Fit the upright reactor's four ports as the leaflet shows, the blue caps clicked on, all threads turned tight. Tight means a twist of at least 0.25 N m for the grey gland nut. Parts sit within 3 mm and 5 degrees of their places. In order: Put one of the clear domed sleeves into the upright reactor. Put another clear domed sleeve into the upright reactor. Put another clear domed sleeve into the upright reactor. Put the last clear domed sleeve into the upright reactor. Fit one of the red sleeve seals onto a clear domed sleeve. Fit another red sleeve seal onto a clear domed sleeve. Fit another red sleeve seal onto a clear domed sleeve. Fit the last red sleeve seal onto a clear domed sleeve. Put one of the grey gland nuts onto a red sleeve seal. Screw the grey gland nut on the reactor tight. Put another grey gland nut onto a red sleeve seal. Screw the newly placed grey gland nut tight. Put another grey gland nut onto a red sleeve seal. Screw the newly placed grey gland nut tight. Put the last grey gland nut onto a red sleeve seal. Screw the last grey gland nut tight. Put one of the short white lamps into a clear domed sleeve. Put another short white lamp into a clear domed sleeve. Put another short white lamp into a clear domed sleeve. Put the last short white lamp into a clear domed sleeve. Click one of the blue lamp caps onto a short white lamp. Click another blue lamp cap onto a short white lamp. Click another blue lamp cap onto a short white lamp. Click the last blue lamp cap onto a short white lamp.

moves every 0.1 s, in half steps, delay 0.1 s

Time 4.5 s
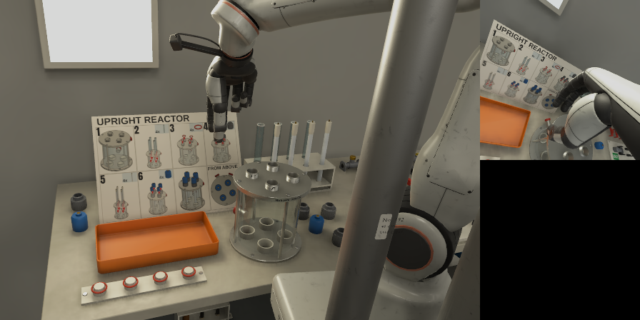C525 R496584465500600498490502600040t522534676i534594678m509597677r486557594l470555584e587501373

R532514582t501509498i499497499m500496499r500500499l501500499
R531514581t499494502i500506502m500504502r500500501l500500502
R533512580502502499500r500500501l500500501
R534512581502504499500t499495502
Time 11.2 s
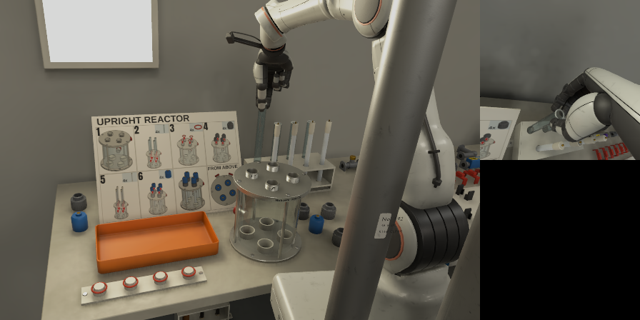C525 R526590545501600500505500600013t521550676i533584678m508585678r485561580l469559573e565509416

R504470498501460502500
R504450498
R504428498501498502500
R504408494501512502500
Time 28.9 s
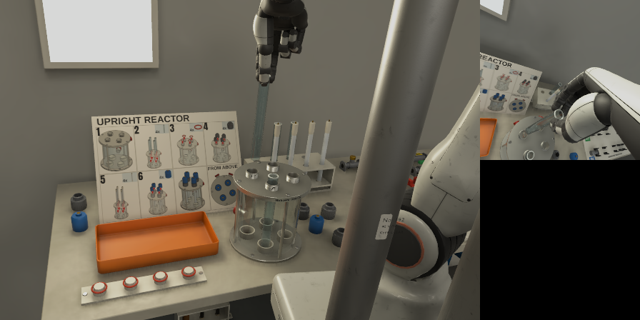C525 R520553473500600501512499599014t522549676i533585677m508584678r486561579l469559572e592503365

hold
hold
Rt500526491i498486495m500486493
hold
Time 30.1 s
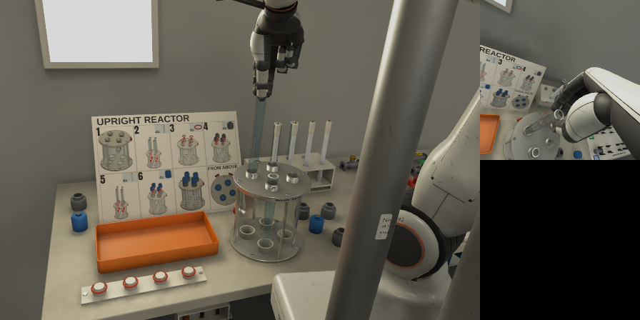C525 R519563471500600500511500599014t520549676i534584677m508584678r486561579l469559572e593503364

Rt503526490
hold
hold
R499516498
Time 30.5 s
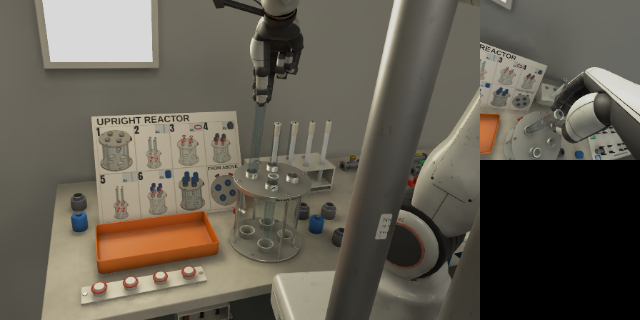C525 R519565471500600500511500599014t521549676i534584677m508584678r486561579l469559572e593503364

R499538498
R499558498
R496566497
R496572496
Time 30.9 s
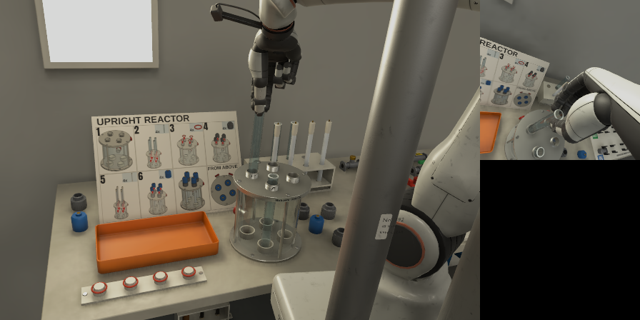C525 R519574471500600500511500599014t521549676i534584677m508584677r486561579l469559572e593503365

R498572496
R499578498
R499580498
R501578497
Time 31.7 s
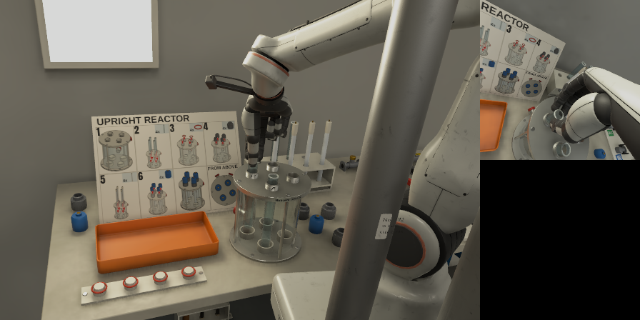C525 R518604471500600500511500599014t521549676i534584677m508584677r486561579l469559572e588501370

R501522497
R501512497
hold
hold
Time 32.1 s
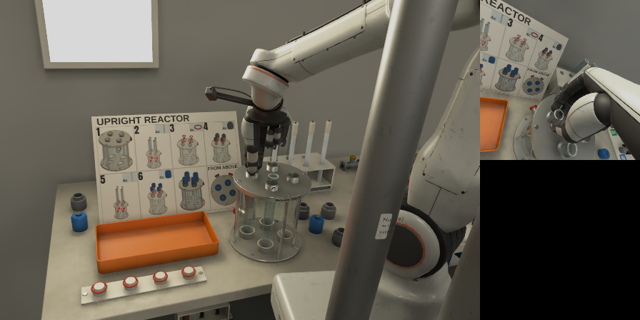C525 R518608470500600500512500599014t521549676i534584677m508584677r486561579l469559572e587501371

Rt501513496i498493497m500493497
R500498500498498501500t500499500i500499500m500499500
R500498500498496501500i500501500m500501500
R499498498500496500500t500499500i500501500m500501500
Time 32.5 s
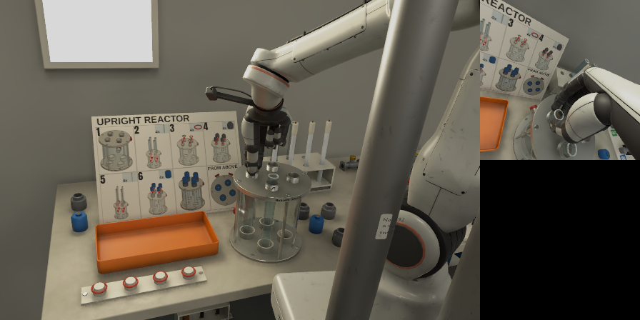C525 R518608471500600500510500600017t521547676i534585678m508585677r486561579l469559572e587501371

R501498497t500499500i500502500m500502500
Rt500498500i500502500m500502500
Rt500495500i500505500m500506500r500498505l501498505
Ri500506500m501507500l500498504
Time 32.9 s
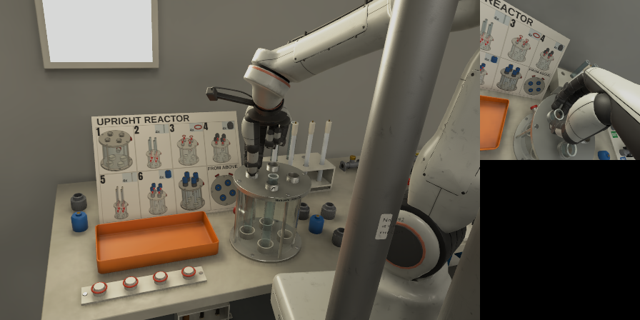C525 R518608470500600500509500600021t521546676i534588678m508587677r486561579l469559572e587501371

Rt500496500i500504500m501506500r500496506l501497508
Rm500501501r500498507l501499505
Rt501497501i500501501m500501501r500499506
R503484501500502500500t501496500i500503500m500502500r500501505l500500502
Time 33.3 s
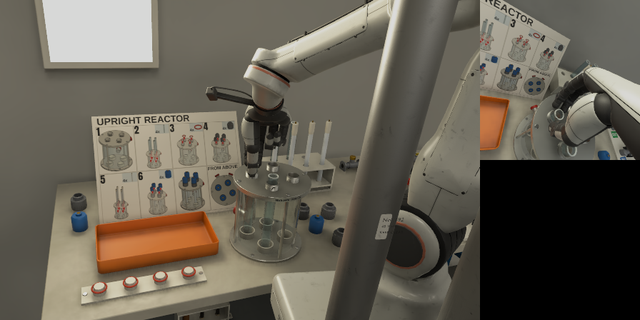C525 R518608470500600500509500600031t521541676i534593678m509594678r486557588l470556580e587501371

R504466504500506500500t500497501m500502500r500500503l500500502
R511448521500510500500t500498500r500500503l500500502
R520442541500514500500l501500503
R529452564500514500500
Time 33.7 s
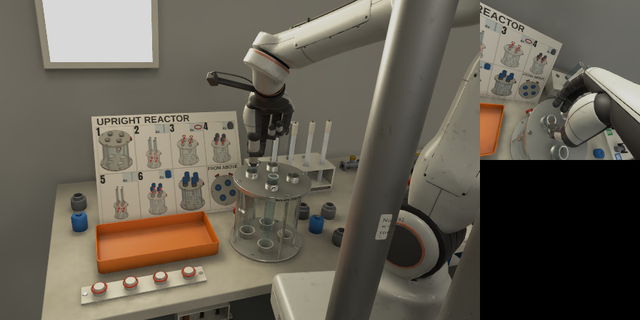C525 R519600474500600500515500599037t521537677i534595678m509596678r486557593l469556583e588501370

R536470582500514500500
R540486590499514498500
R543492590501514497500
R544492592502514499500
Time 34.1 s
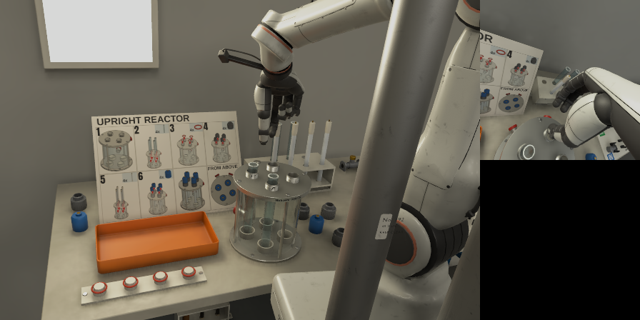C525 R527594491500600499525501597037t521537677i534596678m509596678r486557594l470556584e581500376

R543492590503514501500
R544492592504514498500
R544492592504514498500
R541492591504514498500
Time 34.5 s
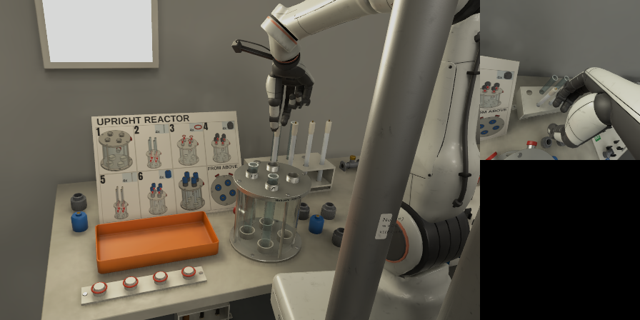C525 R536592512500600498535502594037t521537677i534596678m509596678r486557594l470556584e574501388

R543492590504516500500
R544492592504514498500
R543492590502514499500
R541492591502514499500
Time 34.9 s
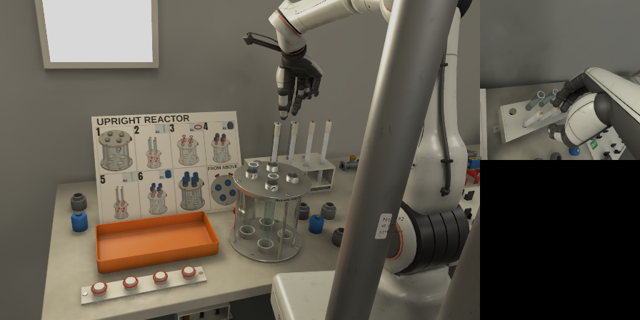C525 R546590535499600498547502588037t521537677i534596678m509596678r486557594l470556584e569505408

R542494589504514498500
R537508580504514498500
R530528565504514500500
R521540543504512500500
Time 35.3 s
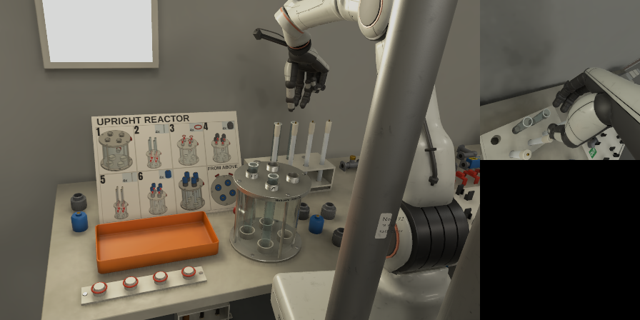C525 R553591551500600498555502584037t521537677i534596678m509596678r486557594l470556584e567511421

R509542518504510498500
R502528504
R500512500502502499500
hold
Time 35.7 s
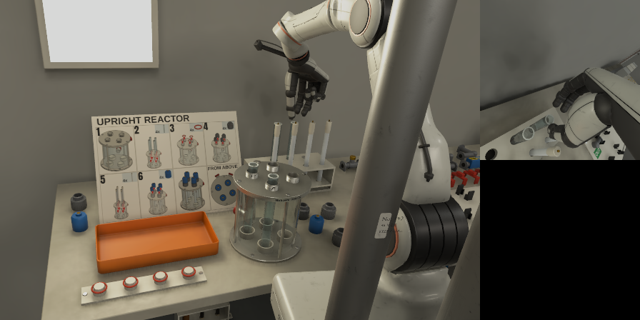C525 R555599555500600500560500580037t521537676i534596678m509596678r486557594l470556584e566515428

hold
R501498497
hold
hold
R500498496
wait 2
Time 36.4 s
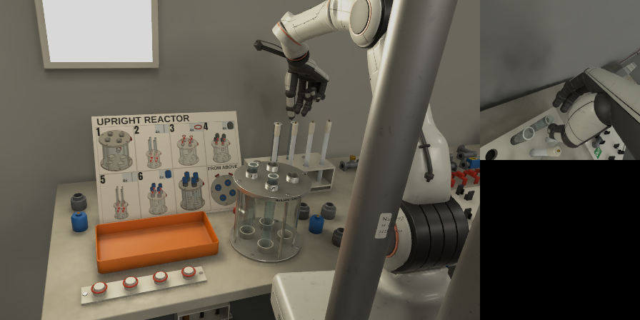C525 R555599555500600500560500580037t521537676i534596678m509596678r486557594l470556584e566515427

hold
R502510499
R499522498
R499532498
R499534498
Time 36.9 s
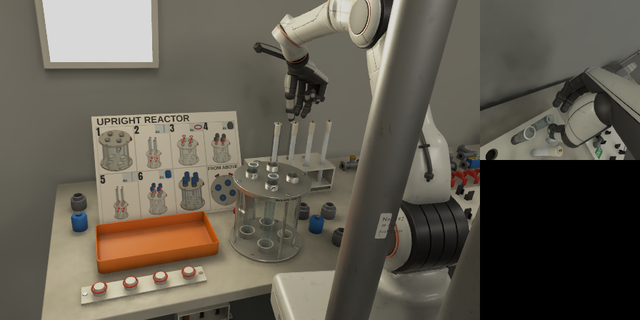C525 R554602555500600500560500580037t521537676i534596678m509596678r486557594l470556584e565516428

R499530498
R501522497
R501510497
hold
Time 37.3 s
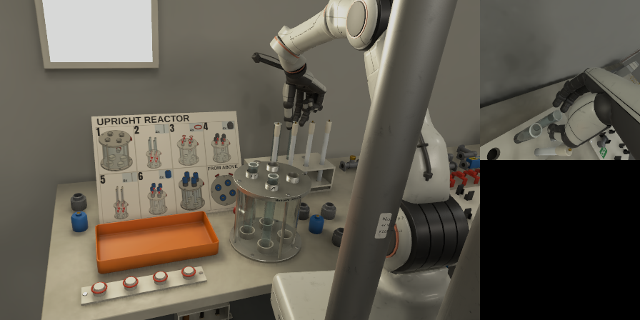C525 R554608555500600500560500580037t521537676i534596678m509596678r486557594l470556584e565516429

hold
Rt500503500i500498500m500497500
Rt500505500i500496500m500495500
Rm500495500
Rt500504500i500496500m500495500
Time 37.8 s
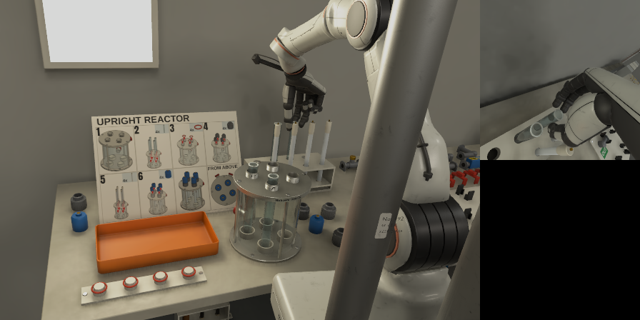C525 R554608555500600500560500580031t521541677i534593678m509592678r486557594l470556584e565516429

Rt500504500i500496500m500495500
Ri500496500m500495500
Rt500504500i499496500m500495500
Rt500504500i500496500m500495500
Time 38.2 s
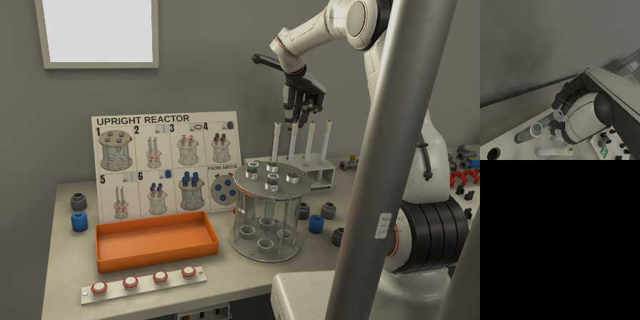C525 R554608555500600500560500580022t522545677i534589678m509586678r486557594l470556584e565516429

Rt500499500i500496500m500499499
Ri500496500m500500499
Ri500495500
Rt500507498i499499499m500497499
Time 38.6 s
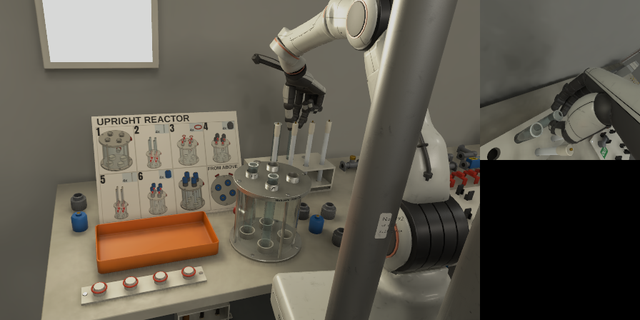C525 R554608555500600500560500580019t521544677i534584678m509584678r486557594l470556584e565516429

Rt501519495i498495498m500492497r500501496l500500497
Rt502520495i498495498r500500496l501500496
Rt502519494i499491497m499491496r500500496l501501496
Rt502519494m499490496r500500496l501501496
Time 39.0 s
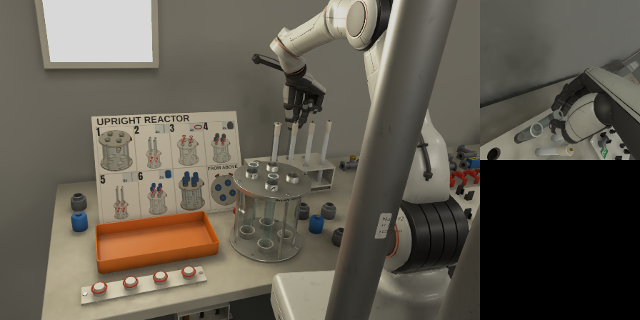C525 R554608555500600500560500580015t522548676i533585678m509584678r486557590l470556581e565516429

Ri498490496r500500496
Rr500501496l500501497
Rr500501496l500501497
R502498499500498500500
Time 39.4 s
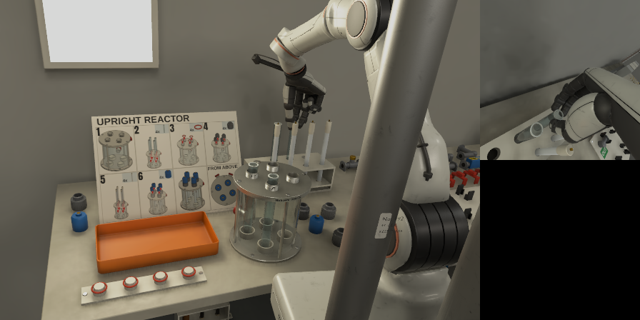C525 R554608555500600500560500580015t522548676i533584677m509583677r486558585l470557577e565516429

R502496499500486500500r499501496l500501497
R501490497500472500500
R503482496501462502500t502520494m500489496r499501497l500501497
R504472498501458502500t502523492i498488496m499488495r500502498
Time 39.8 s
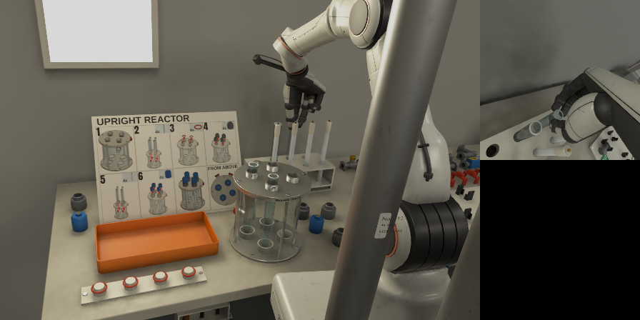C525 R554607555501600499547500588015t522548676i533584677m509583677r486559581l469559574e567514426

R504448498501470502500t502526491i498487496m499487494
R504428498501486502500t502527490i498486495m499486493r500502499
R501432497501488502500
R501452497500482500500
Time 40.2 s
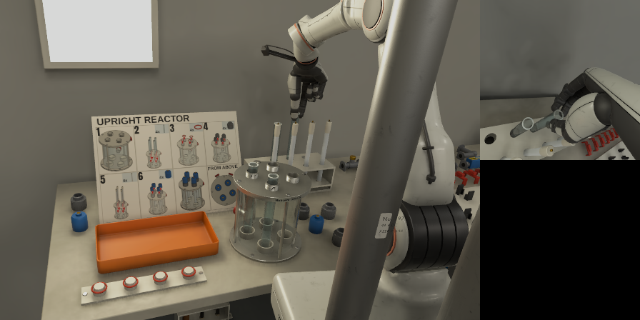C525 R554598555500600500530500595014t522548676i534584678m508583677r486560580l469559572e570512423

R502468499500468500500
R504476498500454500500
R504476498501454502500
R504470498501464502500
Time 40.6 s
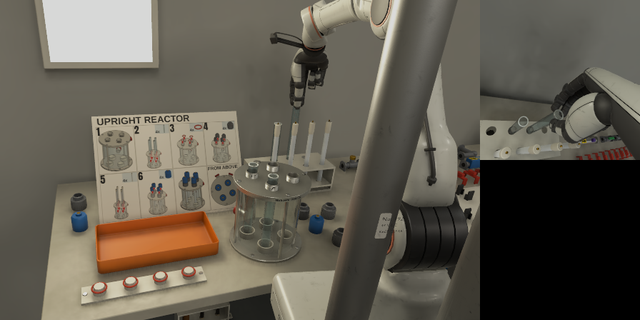C525 R555589555501600500502500600014t522548676i534583677m508583677r486561579l469559572e573510420

R502448499499480503500
R501424497499498503500
R501406497501510502500
R501396497500518500500
